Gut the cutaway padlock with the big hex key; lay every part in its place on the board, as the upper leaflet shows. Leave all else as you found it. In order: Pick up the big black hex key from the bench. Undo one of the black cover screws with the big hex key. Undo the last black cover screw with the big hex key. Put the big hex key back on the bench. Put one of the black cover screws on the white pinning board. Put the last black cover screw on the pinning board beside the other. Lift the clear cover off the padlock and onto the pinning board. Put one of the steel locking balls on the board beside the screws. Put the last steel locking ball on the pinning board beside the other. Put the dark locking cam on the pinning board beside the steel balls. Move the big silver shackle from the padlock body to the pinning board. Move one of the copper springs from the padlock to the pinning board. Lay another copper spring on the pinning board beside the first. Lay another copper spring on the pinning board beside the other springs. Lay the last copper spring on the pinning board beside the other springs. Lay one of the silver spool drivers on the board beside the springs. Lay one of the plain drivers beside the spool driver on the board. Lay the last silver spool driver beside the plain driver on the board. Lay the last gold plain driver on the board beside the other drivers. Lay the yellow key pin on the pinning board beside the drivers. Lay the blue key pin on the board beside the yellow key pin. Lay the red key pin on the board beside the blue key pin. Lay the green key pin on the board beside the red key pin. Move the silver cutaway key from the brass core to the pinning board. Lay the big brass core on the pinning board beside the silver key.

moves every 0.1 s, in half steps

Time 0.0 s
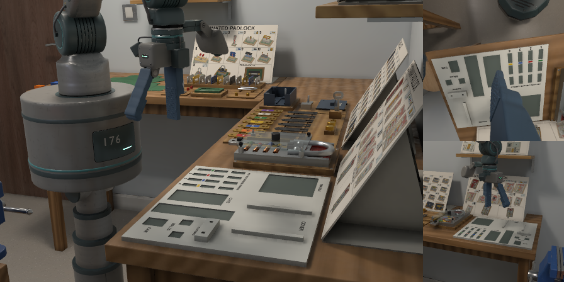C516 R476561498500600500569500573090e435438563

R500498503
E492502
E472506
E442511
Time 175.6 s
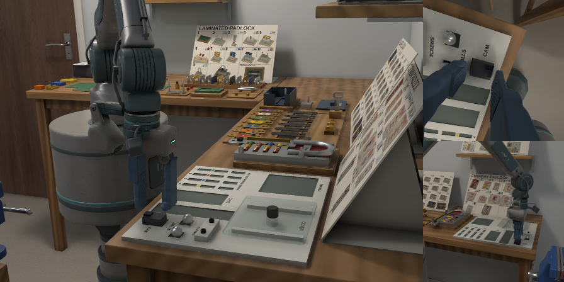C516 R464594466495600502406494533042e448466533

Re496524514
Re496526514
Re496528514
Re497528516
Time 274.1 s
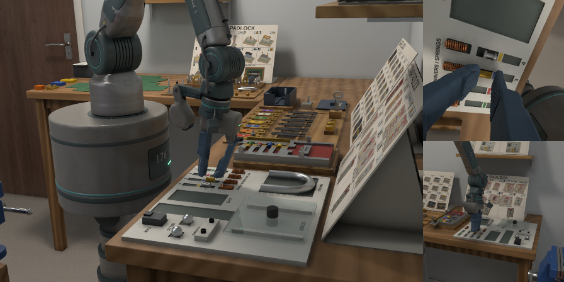C516 R492598516483598506407482532023e470454552

R503460508500500500489
R511430520
R531442547500500500500
R552474573501500502500
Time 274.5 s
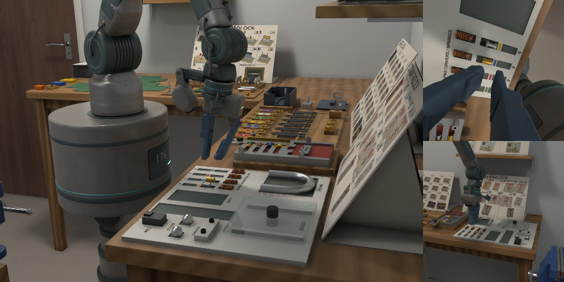C516 R495588521483598506407482532012e467448559

R567492585501500504500
R567496587503500503500
R565496588
R566496588503500501500
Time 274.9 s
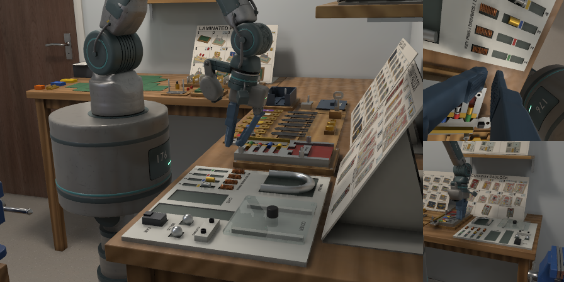C516 R510587539480598506408479532012e474448568

R566498590503500503500
R562502583
R543520559
R521534531
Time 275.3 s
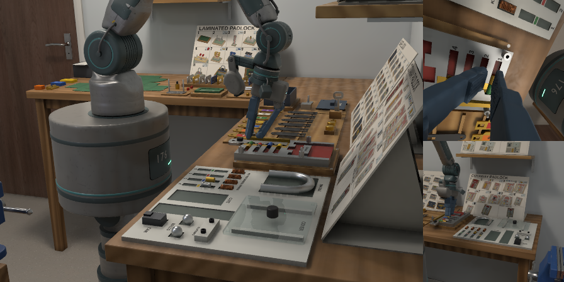C516 R522589555478597506408477532012e482451575

R508526512
hold
R498498501502500499500
hold
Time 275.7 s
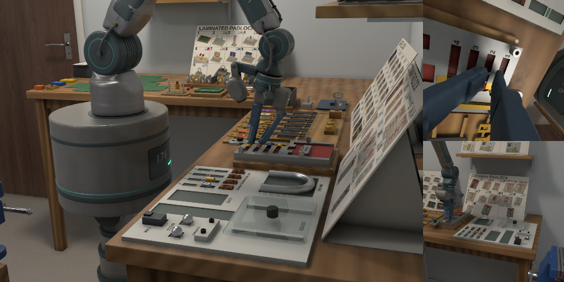C516 R524593557478597508408477532012e485453575

hold
hold
hold
R497506499
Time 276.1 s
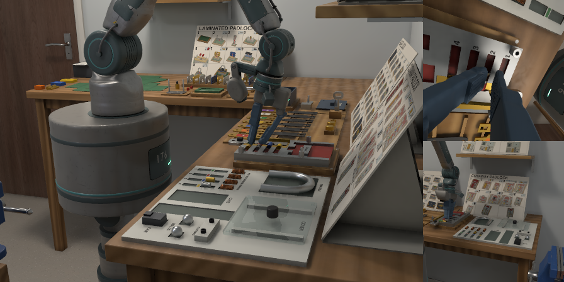C516 R524593557478597508408477532012e485453575

R497514499
R499514498
R502508499
R504502499
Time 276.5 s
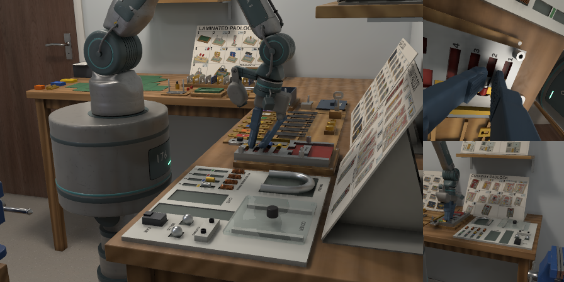C516 R524595556478597508408477532012e487454574

R508502497
R509502497
R506502498499500498500
hold
hold
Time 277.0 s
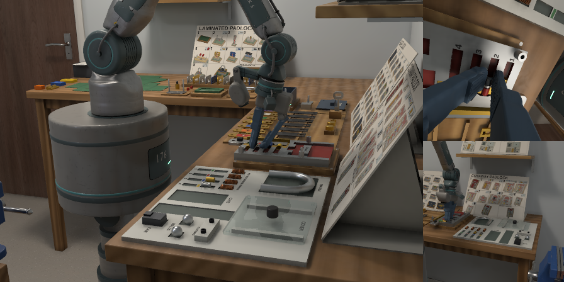C516 R524595556478597508408476532012e488455574

R502498499
R502494499
R500492500
R500490500
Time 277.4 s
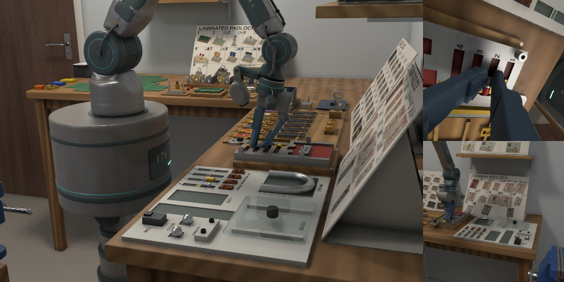C516 R525595556478597508408477532012e487455574

R500490500
R502492499
R504492501
R504492501
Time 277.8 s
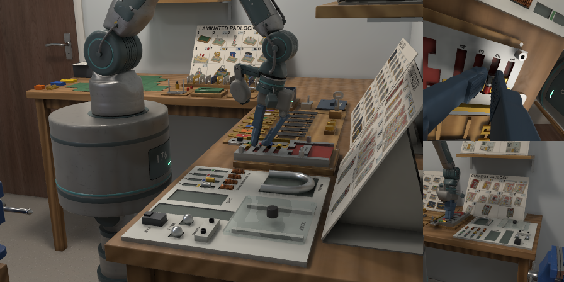C516 R526593555478597508408477532012e487454574

R506494498499500498500
R506496498498500494500
R508496497496500487500
R509498497493500479500
